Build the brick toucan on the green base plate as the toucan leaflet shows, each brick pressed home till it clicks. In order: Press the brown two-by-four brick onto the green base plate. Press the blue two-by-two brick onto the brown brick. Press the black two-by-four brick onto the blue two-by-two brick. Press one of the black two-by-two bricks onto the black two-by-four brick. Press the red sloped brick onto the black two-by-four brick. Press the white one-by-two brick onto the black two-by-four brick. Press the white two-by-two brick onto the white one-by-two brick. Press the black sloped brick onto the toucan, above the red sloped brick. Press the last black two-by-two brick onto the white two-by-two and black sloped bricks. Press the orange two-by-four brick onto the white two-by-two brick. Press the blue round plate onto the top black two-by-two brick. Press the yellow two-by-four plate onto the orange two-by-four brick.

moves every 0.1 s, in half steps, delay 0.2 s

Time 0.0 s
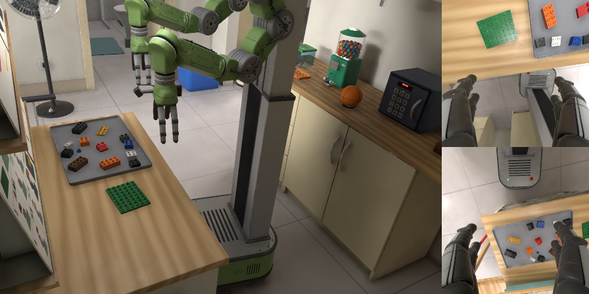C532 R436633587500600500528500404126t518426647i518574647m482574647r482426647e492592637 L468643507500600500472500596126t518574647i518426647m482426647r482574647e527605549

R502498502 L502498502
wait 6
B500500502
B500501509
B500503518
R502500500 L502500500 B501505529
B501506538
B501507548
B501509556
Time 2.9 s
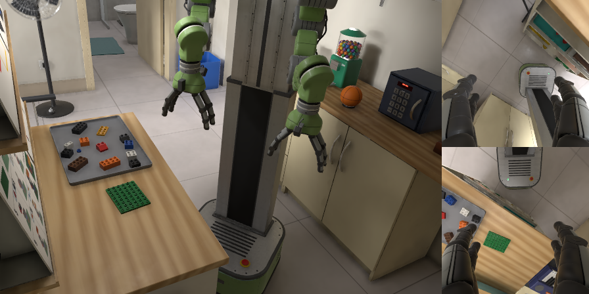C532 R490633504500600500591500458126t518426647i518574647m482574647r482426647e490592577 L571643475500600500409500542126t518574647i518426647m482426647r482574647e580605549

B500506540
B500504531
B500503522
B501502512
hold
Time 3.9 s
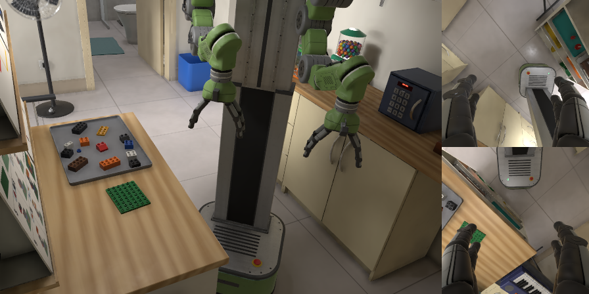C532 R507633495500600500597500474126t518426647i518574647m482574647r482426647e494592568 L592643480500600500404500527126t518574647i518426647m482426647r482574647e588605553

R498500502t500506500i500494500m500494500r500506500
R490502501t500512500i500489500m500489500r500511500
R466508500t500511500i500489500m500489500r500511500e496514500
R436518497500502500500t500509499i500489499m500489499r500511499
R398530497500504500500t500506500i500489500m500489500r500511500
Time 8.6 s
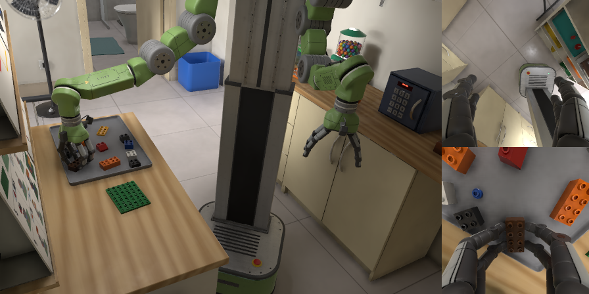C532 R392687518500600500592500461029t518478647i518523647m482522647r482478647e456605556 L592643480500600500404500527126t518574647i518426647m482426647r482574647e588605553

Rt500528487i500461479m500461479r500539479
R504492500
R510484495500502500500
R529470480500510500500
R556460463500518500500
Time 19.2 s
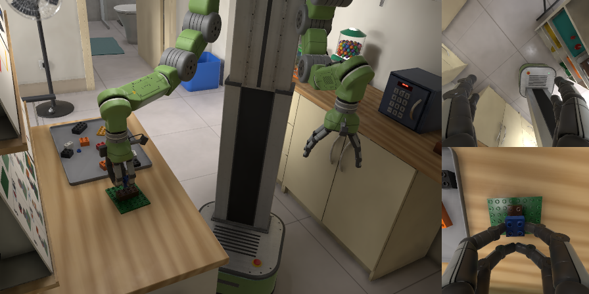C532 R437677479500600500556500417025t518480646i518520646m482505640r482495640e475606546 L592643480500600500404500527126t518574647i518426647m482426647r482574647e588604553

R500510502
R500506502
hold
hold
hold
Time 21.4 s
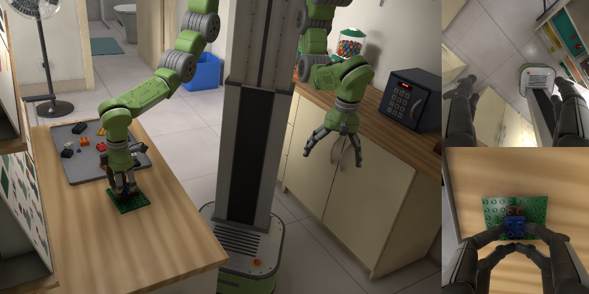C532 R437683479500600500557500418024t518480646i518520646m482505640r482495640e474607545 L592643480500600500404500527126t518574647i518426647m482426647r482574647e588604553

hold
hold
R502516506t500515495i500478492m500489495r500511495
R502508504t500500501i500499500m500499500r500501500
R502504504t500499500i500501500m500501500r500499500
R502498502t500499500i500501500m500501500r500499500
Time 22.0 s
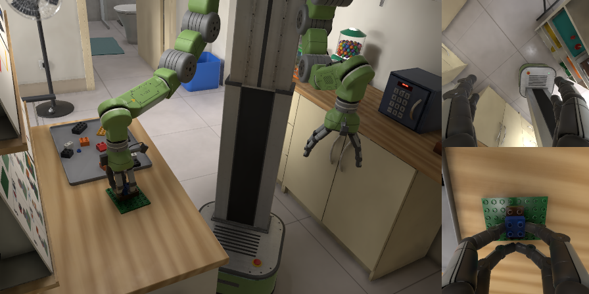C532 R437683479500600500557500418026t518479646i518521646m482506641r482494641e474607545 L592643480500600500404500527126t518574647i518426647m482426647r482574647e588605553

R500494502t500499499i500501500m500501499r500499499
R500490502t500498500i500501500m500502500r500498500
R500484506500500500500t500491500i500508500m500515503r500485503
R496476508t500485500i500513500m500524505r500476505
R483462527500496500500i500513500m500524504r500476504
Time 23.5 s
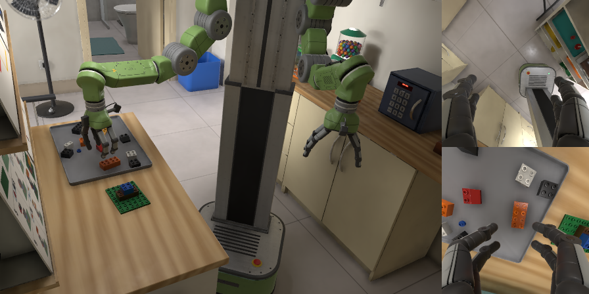C532 R409673524501600499581499441057t518463646i518537647m482536647r482464647e473607566 L592643480500600500404500527126t518574647i518426647m482426647r482574647e588604553

R424500624502472500500
R424500624502474500500
R424500622502474502500
R424502622502474502500
R428508618502474502500
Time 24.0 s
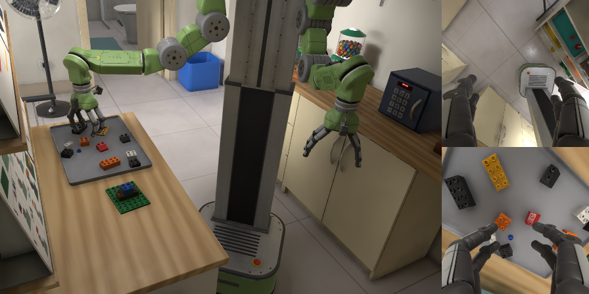C532 R391674552501600499592498460057t518463646i518537647m482536647r482464647e466606571 L592643480500600500404500527126t518574647i518426647m482426647r482574647e588604553

R439518601500478502500
R452526581500482502500
R470528550
R487526523502496502500
R498518506
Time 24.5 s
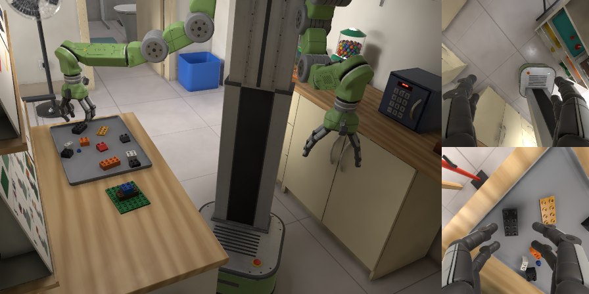C532 R375679578501600499598499478057t518463646i518537647m482536647r482464647e450602578 L592643480500600500404500527126t518574647i518426647m482426647r482574647e588604553

R502508502
hold
hold
hold
R502506500t500505500i500495500m500495500r500505500
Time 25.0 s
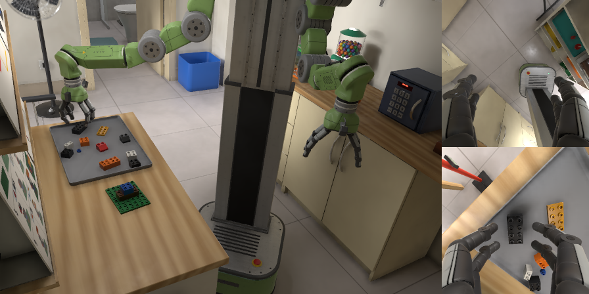C532 R375682579501600500598499479057t518463646i518537647m482536647r482464647e450602579 L592643480500600500404500527126t518574647i518426647m482426647r482574647e588604553

R504514500500498502500
R504522500t500505500i500495500m500495500r500505500
R502524502t500505500i500495500m500495500r500505500
R502520500t500505500i500495500m500495500r500505500
R502512502t500505500i500495500m500495500r500505500
R504506502t500505500i500495500m500495500r500505500
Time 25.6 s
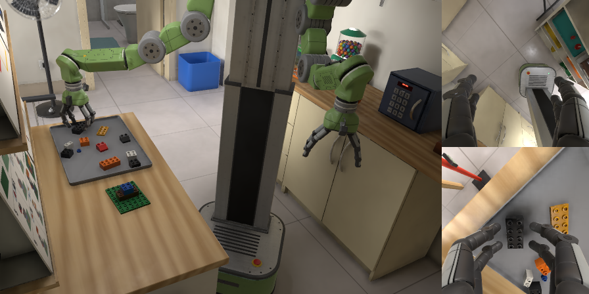C532 R375686579500600500598500480045t518470647i518531647m482530647r482470647e449604579 L592643480500600500404500527126t518574647i518426647m482426647r482574647e588604553

R502502502t500505500i500495500m500495500r500505500
Rt500505500i500495500m500495500r500505500
R502498500t500505500i500495500m500495500r500505500
Rt500505500i500495500m500495500r500505500
Rt500501500i500499500m500498500r500502500
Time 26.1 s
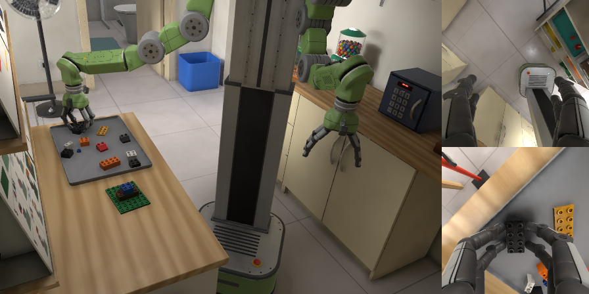C532 R375688579500600500598500480031t518477646i518524647m482524647r482476647e449604579 L592643480500600500404500527126t518574647i518426647m482426647r482574647e588604553

Rt500510496i500484494m500484494r500516494
Rt500521491i500469486m500469486r500530486
R502496500t500528486i500460478m500460478r500539478
R504488500i500462480r500538479
R508474494502498500500
R521448475502492500500i500462480m500462479r500537480
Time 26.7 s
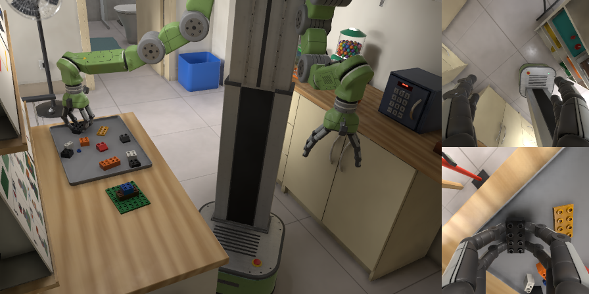C532 R375688579500600500598500480025t518480646i518521646m482521646r482480646e450604578 L592643480500600500404500527126t518574647i518426647m482426647r482574647e588604553

R535426450500488500500
R558430419500480500500
R575450394500474500500
R586474379500470498500
R588488377500470498500
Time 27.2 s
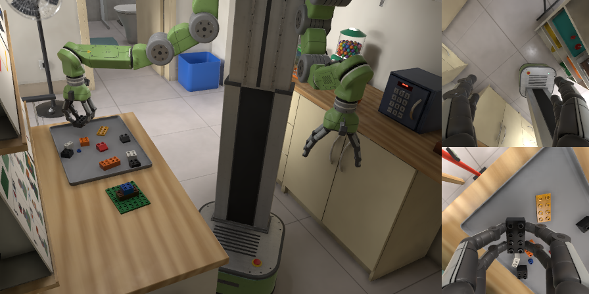C532 R381675569499600501599501488025t519480646i518521646m482521646r482480646e459604575 L592643480500600500404500527126t518574647i518426647m482426647r482574647e588604553

R588496375498470498500
R588498375498470498500
R588498375498470496500
R588496375498468498500
R586496377498468498500
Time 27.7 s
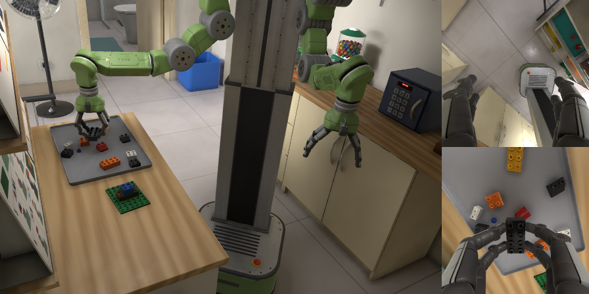C532 R405671534499600501599501516025t519480646i518521646m482521646r482480646e475606568 L592643480500600500404500527126t518574647i518426647m482426647r482574647e588604553

R588496375498470498500
R588496375498470498500
R588498377498470498500
R582496384498470498500
R575496394498474498500
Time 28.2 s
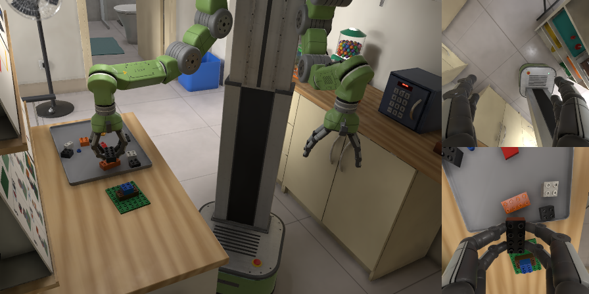C532 R427671502499600501591500542025t519480646i518521646m482521646r482480646e477606559 L592643480500600500404500527126t518574647i518426647m482426647r482574647e588604553

R556500421498480500500
R536504452498488500500
R517510479498494498500
R506514492
R502518502
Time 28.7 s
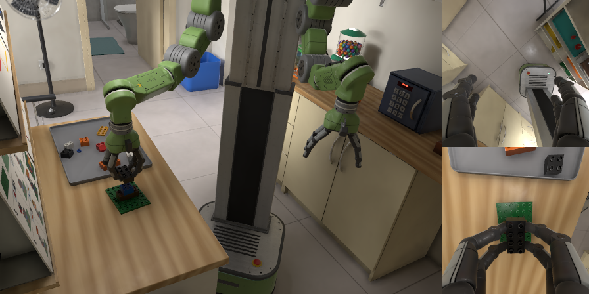C532 R441671482499600501582500557025t519480646i518521646m482521646r482480646e477604549 L592643480500600500404500527126t518574647i518426647m482426647r482574647e588604553

R500516502
R500512502
hold
hold
hold
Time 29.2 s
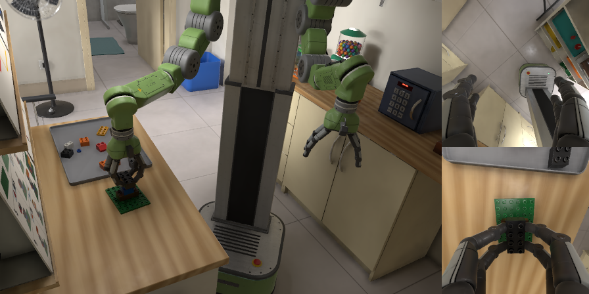C532 R441675481500600501582500558025t519480646i518521646m482521646r482480646e477605549 L592643480500600500404500527126t518574647i518426647m482426647r482574647e588604553

R500500502
R500502500500500502500
R500502500
R500502500
R500504502
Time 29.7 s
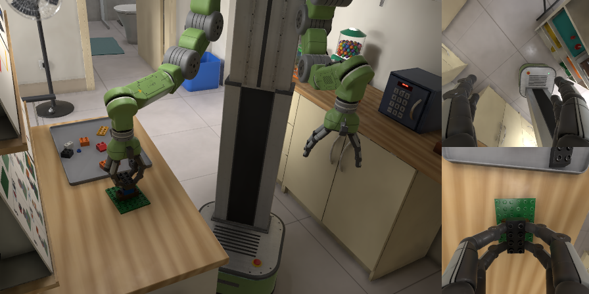C532 R441676481499600500582500558025t519480646i518521646m482521646r482480646e477605549 L592643480500600500404500527126t518574647i518426647m482426647r482574647e588604553

R500506502
R500508502
R500506502
R502504502
hold
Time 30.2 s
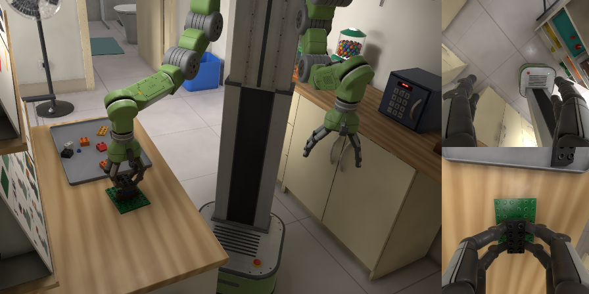C532 R441677481499600501582500558025t519481646i518521646m482521646r482480646e477606549 L592643480500600500404500527126t518574647i518426647m482426647r482574647e588604553

hold
R500508502
R500514504
R502520504
R502524506
R502522506
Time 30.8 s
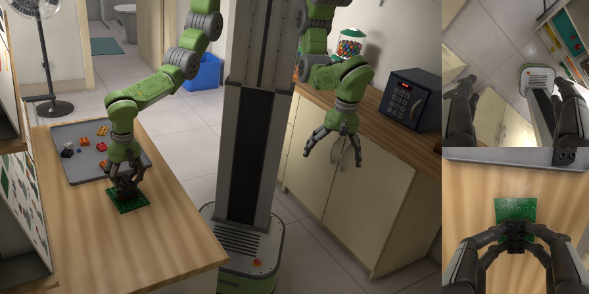C532 R441678481499600500582501558025t519481646i518521646m482521646r482480645e477606549 L592643480500600500404500527126t518574647i518426647m482426647r482574647e588604553

R502524506
hold
hold
hold
R502516506t500514495i500479493m500479493r500520493
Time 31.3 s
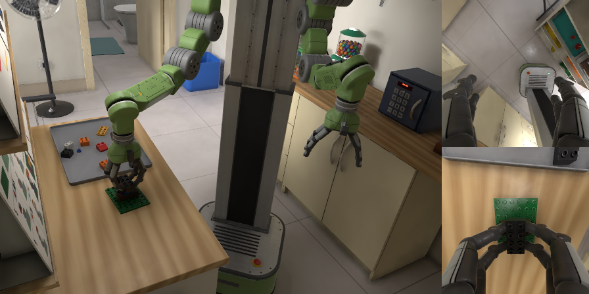C532 R441678481499600500582501558025t519481646i518521645m482521645r482480645e477606548 L593643480500600500404500527126t518574647i518426647m482426647r482574647e588604553

R500510504t500499500i500499500m500499500r500501500
R500506502i500501500m500501500r500499500
R500500502t500499500i500501500m500501500r500499500
R500498502t500498500i500501500m500501500r500499500
R500494502t500498500i500501500m500501500r500498500
R500486506t500491500i500508500m500509500r500491500
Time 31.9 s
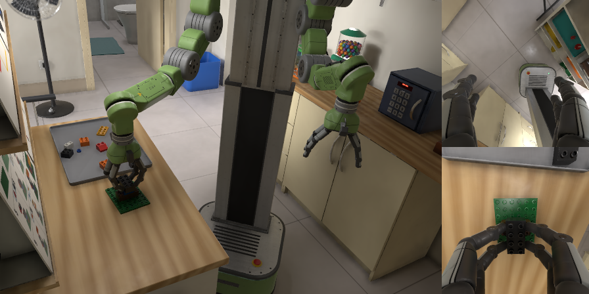C532 R441678481499600501582500558030t519478646i518524646m482523646r482477646e477606548 L592643479500600500404500527126t518574647i518426647m482426647r482574647e588604553

R501476512t500487500i500514500m500514500r500485500
R502466538i500511500m500512500r500488500
R504464572t500493500
R506486614500502500500
R505512642t500499501
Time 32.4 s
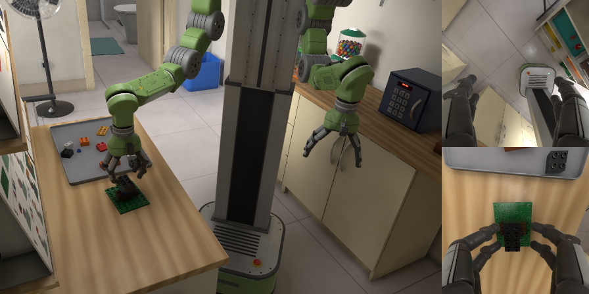C532 R441672488499600500582501558055t519464646i518536646m482536646r482464646e479606555 L592643480500600500404500527126t518574647i518426647m482426647r482574647e588604553

R507532638500504498500
R506538612
R504540570r500500501
R502534532
R500522508
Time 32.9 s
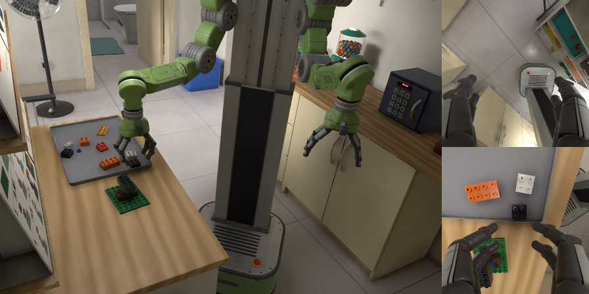C532 R442679517500600499583501556057t519463647i518536646m482537646r482463646e491610577 L592643480500600500404500527126t518574647i518426647m482426647r482574647e588604553

R500512502
hold
hold
hold
hold
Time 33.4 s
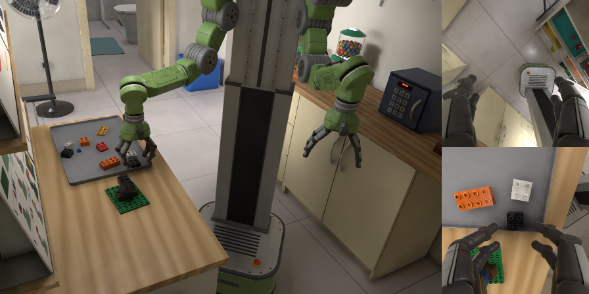C532 R442682518500600500583501556057t519463647i518536646m482537646r482463647e491611577 L592643480500600500404500527126t518574647i518426647m482426647r482574647e588604553

R500506502t500503500i500498501m500498501r500503500
R500514502t500505500i500495501m500495501r500505500
R500522502t500505500r500505500
R500524502t500505500i500495500m500495500r500505500
R502520502502500500500t500506500i500494500m500494500r500506500
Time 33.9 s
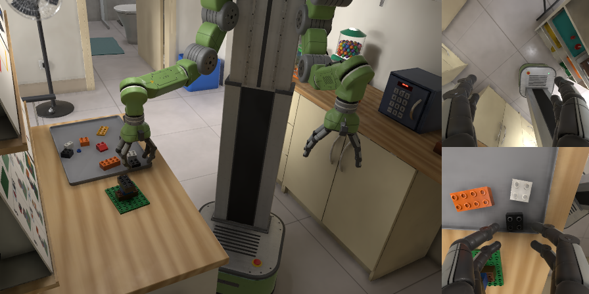C532 R442685518500600500583500556049t519468647i518533647m482533647r482467647e491611577 L592643480500600500404500527126t518574647i518426647m482426647r482574647e588604553

R502516502t500506500i500494500m500494500r500506500
Rt500506500i500494500m500494500r500506500
R500502502t500506500i500494500m500494500r500506500
Rt500506500i500494500m500494500r500506500
Rt500506500i500494500m500494500r500506500
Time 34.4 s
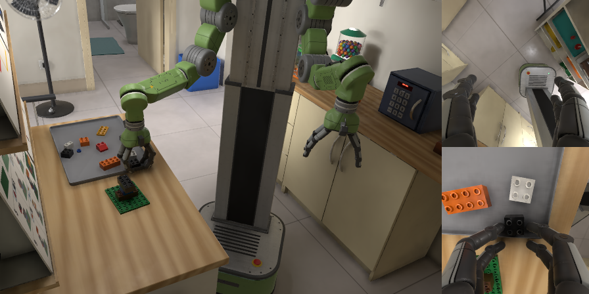C532 R442688518500600501583500556033t519476647i518525647m482525647r482475647e491612576 L592643480500600500404500527126t518574647i518426647m482426647r482574647e588604553

Rt500501500i500499500m500494500r500506500
Rm500494499r500506499
Ri500499499m500494499r500506499
Rm500494500r500506500
R500500502
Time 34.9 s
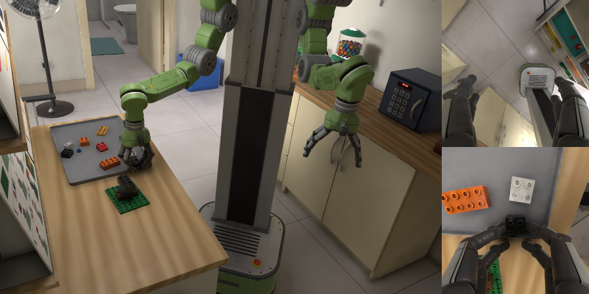C532 R442688518500600501583500556030t519478647i518524647m482517646r482484646e491612576 L592643480500600500404500527126t518574647i518426647m482426647r482574647e588604553

Rm500496500r500504500
R500500502m500495500r500505500
Rm500495500r500505500
Rm500495500r500505500
Rm500495500r500505500
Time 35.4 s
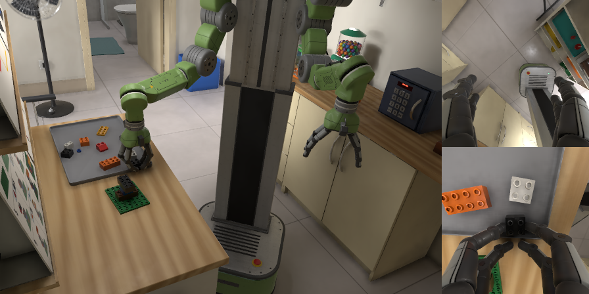C532 R442688518500600501583500556030t519478647i518524647m482510647r482490647e491612576 L592643480500600500404500527126t518574647i518426647m482426647r482574647e588604553

Rt500511496i500485495m500488494r500512494
Rt500520492i500473489m500477486r500523486
Rt500522491i500470487m500474483r500526483
Rt500519493i500473489m500478487r500522487
R500494502
R500484502t500517493i500475490m500480488r500520488
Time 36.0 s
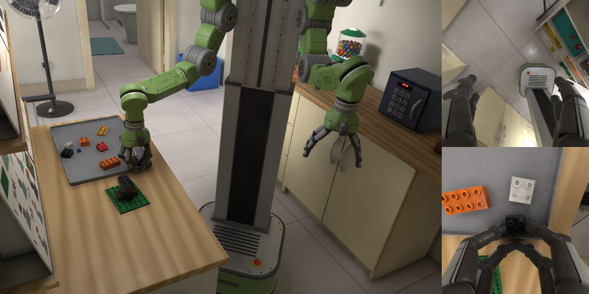C532 R442688518500600501583500556025t519481646i518522646m482505645r482495645e491612576 L592643480500600500404500527126t518574647i518426647m482426647r482574647e588604553

R500462498i500476491m500481489r500520489
R501434488t500516494m500481490r500519490
R502422466i500477491
R503430434m500482490r500518490
R503448404t500515494i500477492
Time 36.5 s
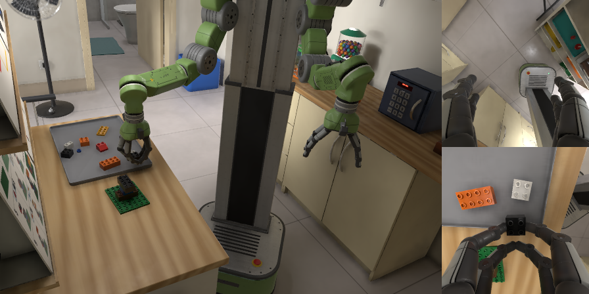C532 R442677515499600500583500556026t519480646i518522646m482505645r482495645e490609575 L592643480500600500404500527126t518574647i518426647m482426647r482574647e588604553

R504466382i500478492
R504474374
R504478378
R503482400
R503490434
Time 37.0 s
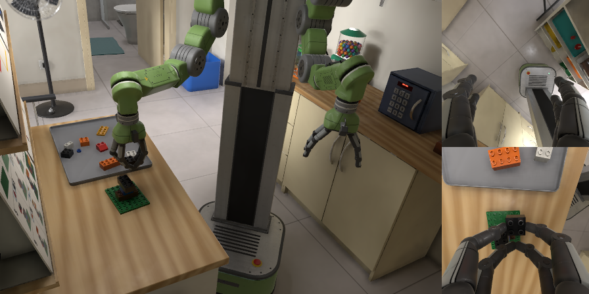C532 R443668489500600502583499556026t519480646i518522646m482505645r482495645e481606559 L592643480500600500404500527126t518574647i518426647m482426647r482574647e588604553

R502500468
R501510490
R500516500
R500518502
R500514502
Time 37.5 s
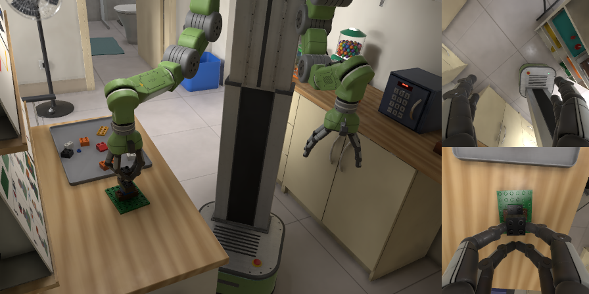C532 R443668477500600501583500556026t519480646i518522646m482505645r482495645e477603546 L592643480500600500404500527126t518574647i518426647m482426647r482574647e588604553

R500510502
hold
hold
hold
hold
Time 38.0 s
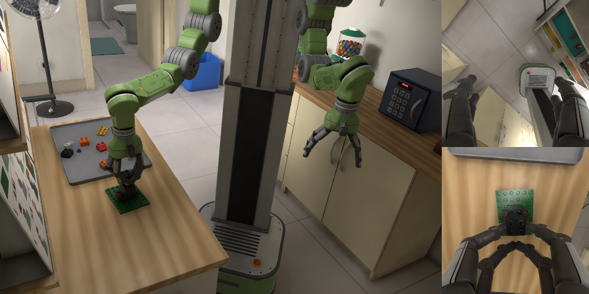C532 R443671477500600501583500556026t519480646i518522646m482505645r482495645e477604546 L592643480500600500404500527126t518574647i518426647m482426647r482574647e588604553

R500500500
R502504500500498502500
R502504500
R502504502
R500506502
R500508504
hold
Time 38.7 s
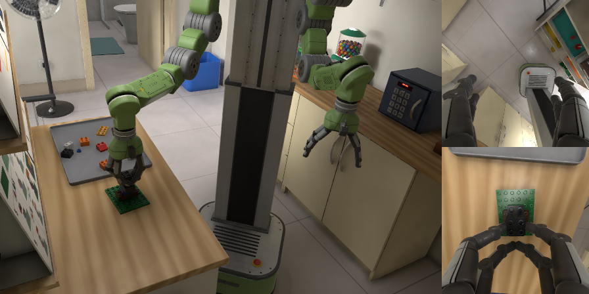C532 R443672476499600501582500557026t519480646i518522646m482505645r482495645e477605546 L592643480500600500404500527126t518574647i518426647m482426647r482574647e588604553

hold
R502510504
R502516504
R502520506
R502524508t500515494i500476491
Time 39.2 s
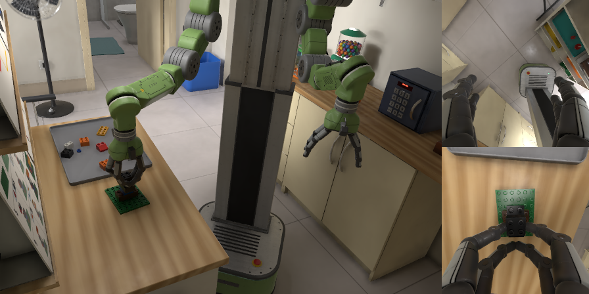C532 R443673476499600501582501557026t519481646i518522646m482505645r482495645e477605546 L592643480500600500404500527126t518574647i518426647m482426647r482574647e588604553

R502522508t500516494m500480489r500520489
R502522508t500518493i500474490m500478487r500522487
R502522508500500498500t500521492i500471488m500476485r500524485
Rt500521491i500470488m500475484r500525484
Rt500522491m500474484
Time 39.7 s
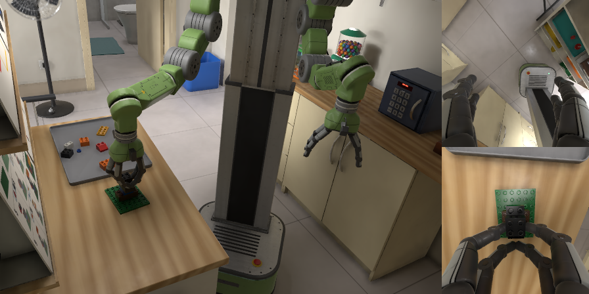C532 R443674476498600501582502557025t519480646i518521645m482505645r482495645e477605545 L593643480500600500404500527126t518574647i518426647m482426647r482574647e588604553

Rr500526484
Rt500517494i500476492m500480489r500520489
R500514506t500506498i500491498m500493497r500507497
R500508504t500499500i500500501m500501500r500499500
R500502504t500499500i500501500m500501500r500499500
R500496502t500499500i500501500m500501500r500499500
R500490502t500498500i500502500m500502500r500498500
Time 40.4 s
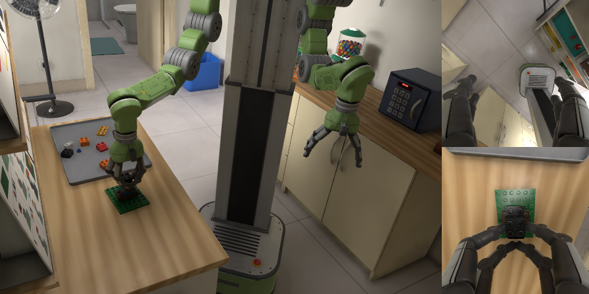C532 R443674477498600501582501557028t519479646i518523646m482507646r482494646e477605545 L592643480500600500404500527126t518574647i518426647m482426647r482574647e588605553

R500490502t500494500i500505500m500507500r500493500
R500488504t500488500i500513500m500519500r500481500
R496482508t500484501i500517501m500526501r500474501
R485476529500498500500m500523501r500477501
R471472554500496500500t500495500i500506500e502492538 Le500502498
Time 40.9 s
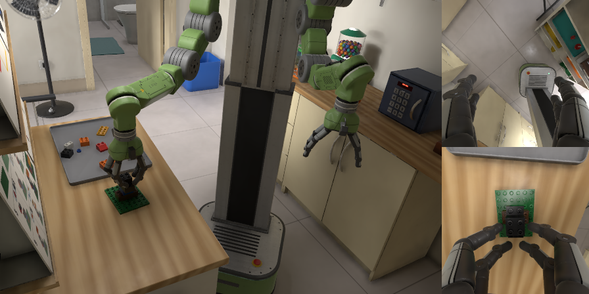C532 R443672477499600501582501557052t519467646i518534646m482523646r482478646e477605546 L592643480500600500404500527126t518574647i518426647m482426647r482574647e588604553

R454484588500494500500t500501500i500500499r500493500
R440496613500492500500i500497500
R435508630500492498500i500497500
R431508632500490500500
R431510632502490500500
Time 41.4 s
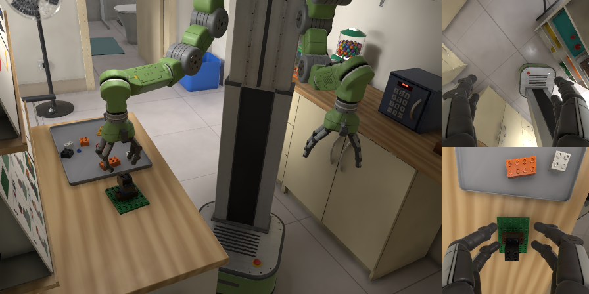C532 R431669500499600499579501561059t519463647i518538647m482536647r482464647e479605561 L592643480500600500404500527126t518574647i518426647m482426647r482574647e588605553

R431512630502490500500
R431520630502492500500
R432528628502492502500
R442536611502492502500
R454540586502494502500
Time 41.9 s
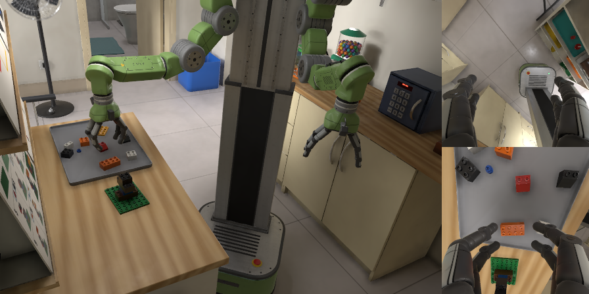C532 R413673533500600499574501567058t519463647i518538647m482537647r482463647e480606571 L592643480500600500404500527126t518574647i518426647m482426647r482574647e588605553

R473538553502496500500
R487532525
R496522508
R500510502
R502502500500500502500
